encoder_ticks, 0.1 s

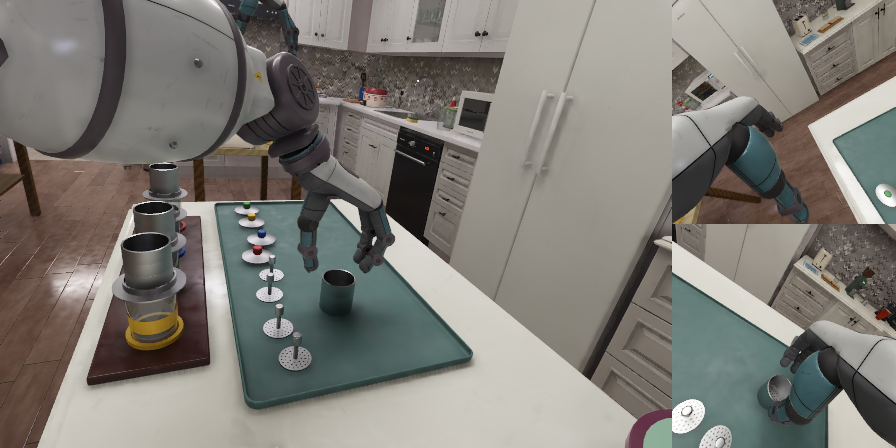R joints 128 60 -108 98 66 -54 51, 823 -360 91, -1 0 -100, 100 -4 -1, 62, tips 21 17 153, 30 99 155, 5 99 155. L joints 106 31 -38 94 49 -109 37, 819 189 383, 0 0 -100, -100 0 0, 119, tips 22 14 152, 30 -130 154, 6 -130 154. Torso joints 430. Camera 607 -798 353, 39 83 -39, 92 -38 11
3501,2735,823,3169,2795,1438,2623,62,21,17,153,30,99,155,5,99,155,3255,2405,1617,3123,2605,807,2463,119,22,14,152,30,-130,154,6,-130,154,430

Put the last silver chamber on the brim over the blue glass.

3495,2735,824,3163,2787,1445,2624,62,21,17,153,30,99,155,5,99,155,3255,2405,1617,3123,2606,807,2463,119,22,14,152,30,-130,154,6,-130,154,430
